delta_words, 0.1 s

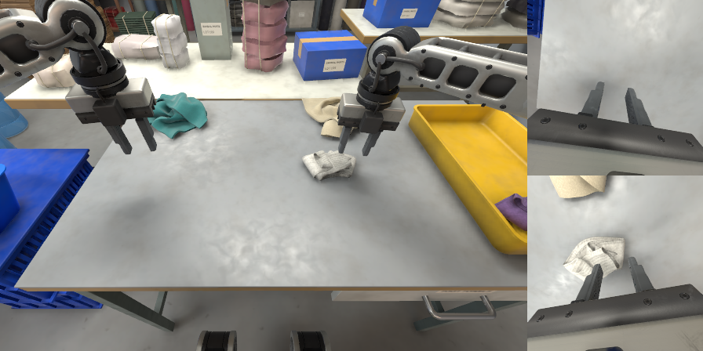R 208 350 391, 0 100 0, 99 0 -17, 43. L -244 295 338, 0 100 0, 98 0 19, 36. Base. Head 0 49. Camera 1157, 0 75 66, 100 0 0

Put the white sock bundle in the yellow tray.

R left 4 up 8 cw 9 open 5 L right 0 B500500500 E500501
